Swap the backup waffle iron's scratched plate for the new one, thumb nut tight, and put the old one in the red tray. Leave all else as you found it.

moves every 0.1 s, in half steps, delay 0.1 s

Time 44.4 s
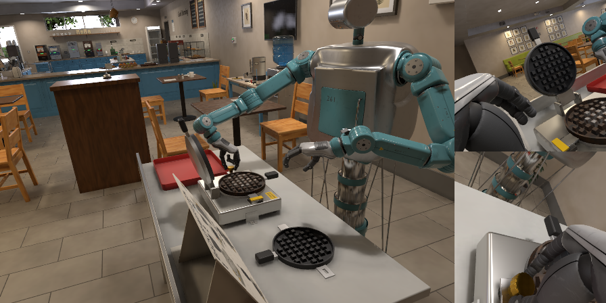C521 R496638561500600500592501462015t515526625i515569626m507545563e524577609 L554610493457581540590541513056t515489625i521418626m504417625e666598467

R501500503498602499500t500497500i500503500
R500500500497602501500
R500500500497602501500t500498500i500500499m500499504e536508598
R501500503497602501500i500499500m500500506
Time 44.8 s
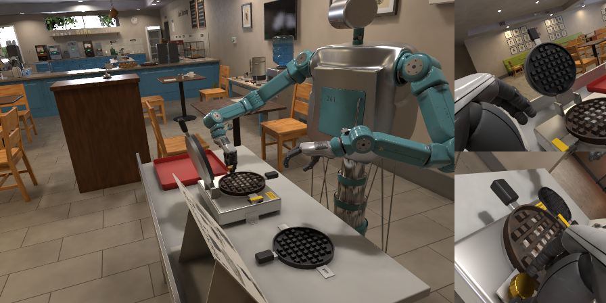C521 R496638561499600501541501409019t515524625i515572626m507545563e530583631 L554610493457581540590542513056t515489625i521418626m504417625e666598467

R502500501498600499500m500500506
R503500499498598499500m499500506e541520544
R501500498499596502500m499499505e548538522
R501500498499596502500
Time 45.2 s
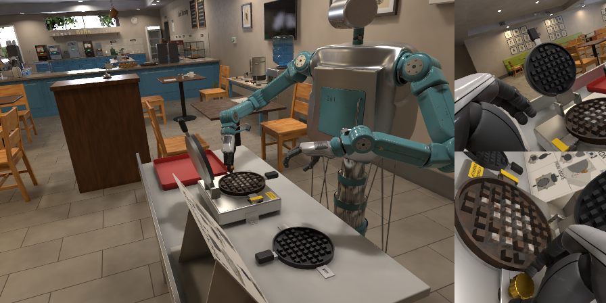C521 R497638562500600501470501405019t515523625i515571626m506544571e537584645 L554610493457581540590541513056t515489625i521418626m504417625e666598467

R500500500499598502500m500500502
R500500500500602500500m500500502
R498500499502604501500
R500502500502604501500
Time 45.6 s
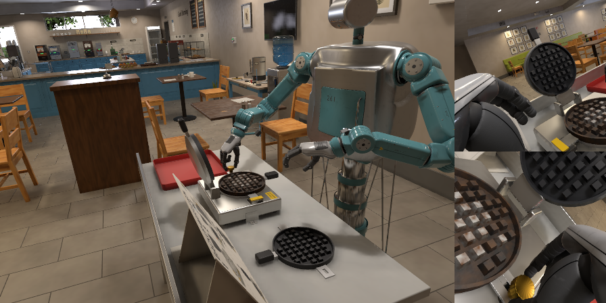C521 R497638561501600499414500449019t515523625i515571626m506543574e547595642 L554610493457581540590541513056t515489625i521418626m504417625e666598467

R500500500502602501500
R500500500503602499500
R500502500503602499500
R503502499503600499500
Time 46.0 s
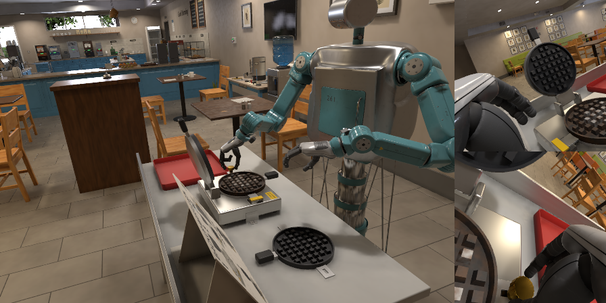C521 R496638562500600499402501522019t515522625i515571626m506543574e554606623 L554610493457581540590541513056t515489625i521418626m504417625e666598467

R504500498503568499500
R504500498503528499500
R502500501503506499500
hold
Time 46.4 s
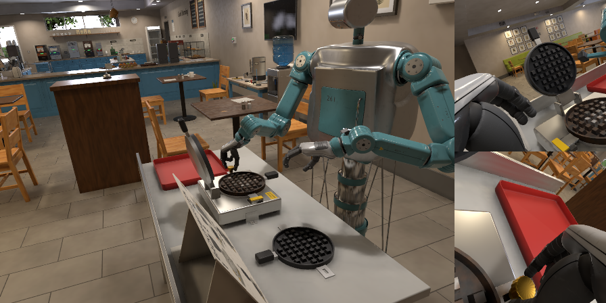C521 R496638561500600499419500558019t515523625i515571626m506543574e556607607 L554610493457581540590541513056t515489625i521418626m504417625e666598467

Rt500502500i500497500
Rt500506500i500494500
R501502498500496500500i500494500
R500502500500494500500t500502500i500494500
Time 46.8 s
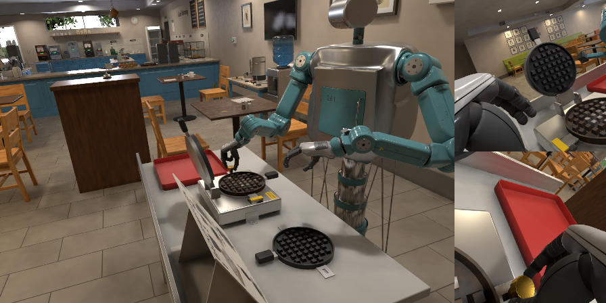C521 R496638561500600500419500558015t515525625i515568626m506543574e556607607 L554610493457581540590541513056t515489625i521418626m504417625e666598467

Rt500503499i500496499
R500500500500494500500t500509498i501491498m500500498
R500500500500488500500t501515496i502486496m500500497
R500500500500456500500t501517495i503484495e493500550
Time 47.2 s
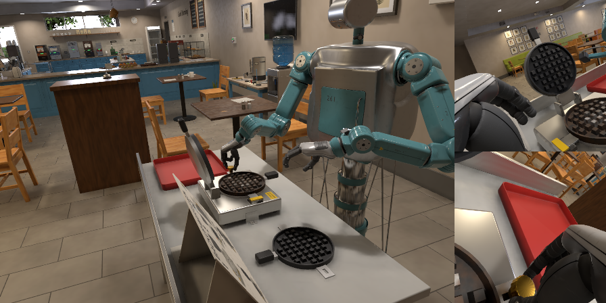C521 R496638561500600500416500554013t515526625i515566626m506543573e556607608 L554610493457581540590541513056t515489625i521418626m504417625e666598467

R498500499500416500500t501518495i503483495m500500497
R499500502500394500500m500500497
R499500502498388499500t501517496m500500497e475464618
R500500500498386499500m500500497
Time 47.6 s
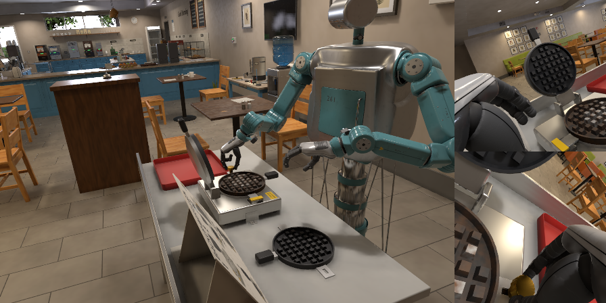C521 R496638561500600501400500496012t516527624i516565626m506543570e554606624 L554610493457581540590542513056t515489625i521418626m504417625e666598467

R500500500498386499500
R500502500498388499500m500500497
R500502500498390499500
R500502500498394499500t500517495m500500497e443428525
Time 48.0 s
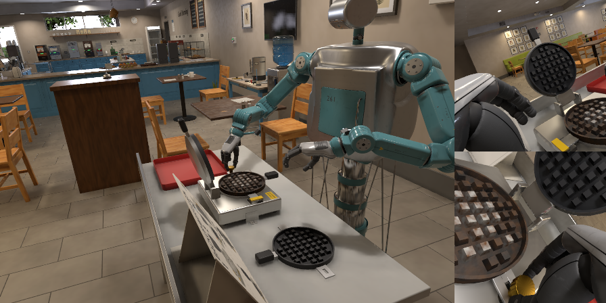C521 R497638561500600501436500423012t516527625i516565626m506543566e545593644 L554610493457581540590542513056t515489625i521418626m504417625e666598467

R499502502499400497500e440430501
R498502503499402497500
R496502502498400499500m500501498
R497500501498396499500
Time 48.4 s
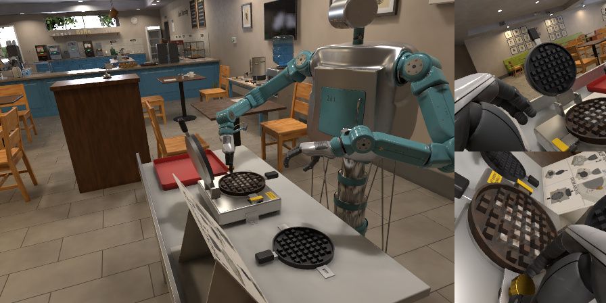C521 R497638561500600501505501400012t516528624i516566626m506543564e534581644 L554610493457581540590542513056t515489625i521418626m504417625e666598467

R497502501500392500500
R497502501500388500500
R497500501500386500500
R498500499503386499500
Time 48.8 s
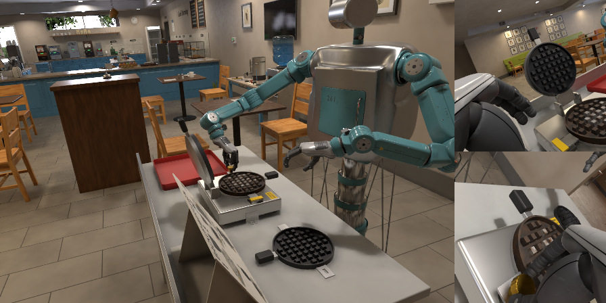C521 R497638562500600499575500434012t517528624i515566626m506544563e527580626 L554610493457581540590542513056t515489625i521418626m504417625e666598467

R498502499503386499500
R498500499502400501500
R497500501502440501500
Rt499515496m500501500
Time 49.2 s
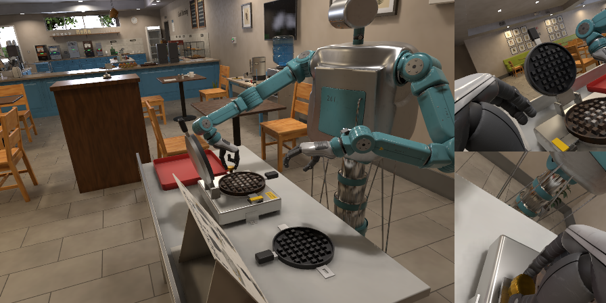C521 R497638561500600499600500502012t517528624i515566626m506544563e523574602 L554610493457581540590541513056t515489625i521418626m504417625e666598467

R498500499
hold
R498500499502502501500t499510498i501488497
R498500499502508501500t500502499i500497499
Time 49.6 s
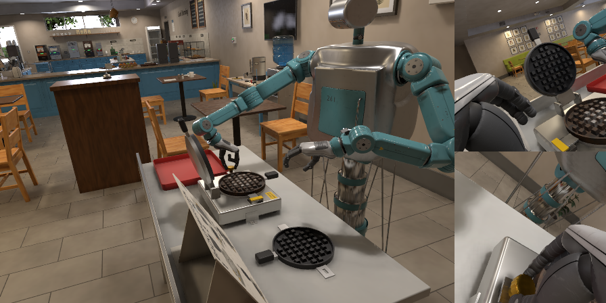C521 R497638561500600499600500505013t516528624i515566626m506545563e523573600 L554610493457581540590542513056t515489625i521418626m504417625e666598467

R498500499500524500500t500499500i500501500
R498500499500558500500t500499500i500501500e497512558
R498500499500588500500t500498500i500502500
R499500502500600500500t500498500i500502500
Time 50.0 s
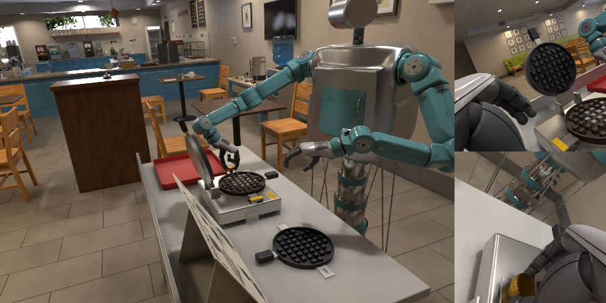C521 R496638561500600500597500476016t516526624i515569626m506545563e523574605 L554610493457581540590541513056t515489625i521418626m504417625e666598467

R499500502500602500500t501496500i501503500m500499500
R500500500500602500500t501498500
R500498500498604499500
R500498500497604501500t499500500m500499505e533500599
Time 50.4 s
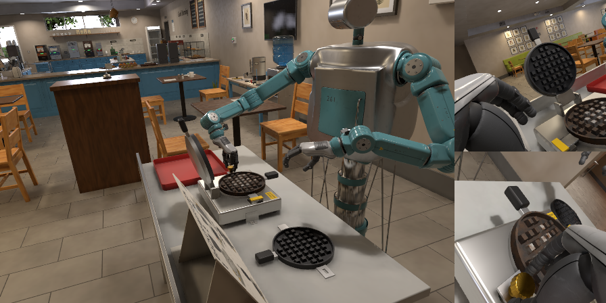C521 R496638561500600501555501416020t516523624i516572626m506545563e527580627 L554610493457581540590542513056t515489625i521418626m504417625e666598467

R502500501497602501500i499499499m500499506
R503500499497598501500m500501507e536506565
R502498497497598501500m500500506e552540537
R502500497497600501500m500500505e563566510
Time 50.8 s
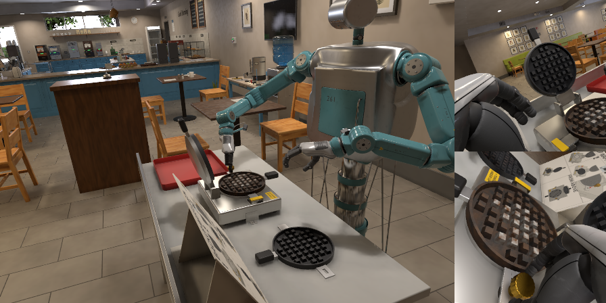C521 R496638562500600501484501401019t515523624i515571625m506544569e534580645 L554610493457581540590541513056t515489625i521418626m504417625e666598467

R500500500500602500500
R497500501500602500500m500500502e553568468
R497500501501602503500
R500502500502604501500m500500501
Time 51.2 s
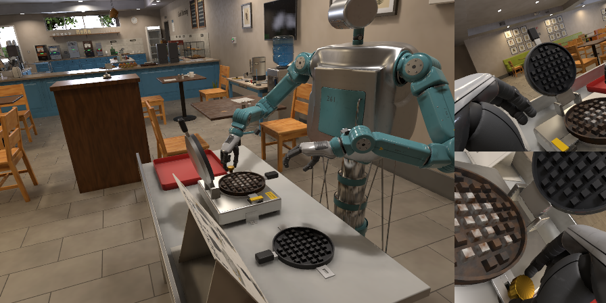C521 R496638561501600500422500438019t515523624i515571625m506543573e545594644 L554610493457581540590541513056t515489625i521418626m504417625e666598467

R500500500502604501500
R500500500502602501500
R501500498502602501500
R501500498503602499500e510514387
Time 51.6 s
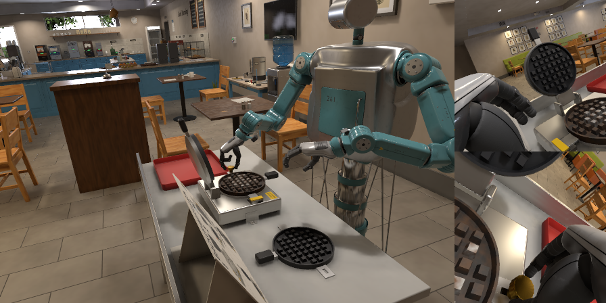C521 R496638562500600499400500509019t515523624i515571625m506543574e554606626 L554610493457581540590541513056t515489625i521418626m504417625e666598467

R502500497503594499500
R502500497504556501500
R502500497503520499500
hold
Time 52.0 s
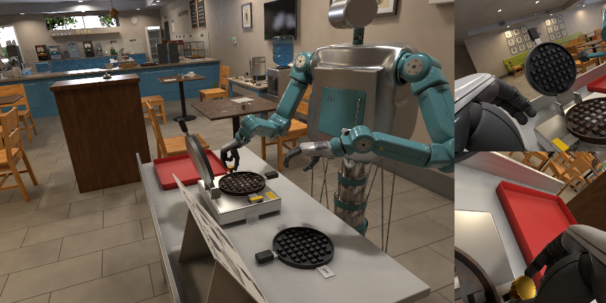C521 R496638561499600500419500558019t515523624i515571625m506543574e556608607 L554610493457581540590541513056t515489625i521418626m504417625e666598467

hold
hold
hold
hold
hold
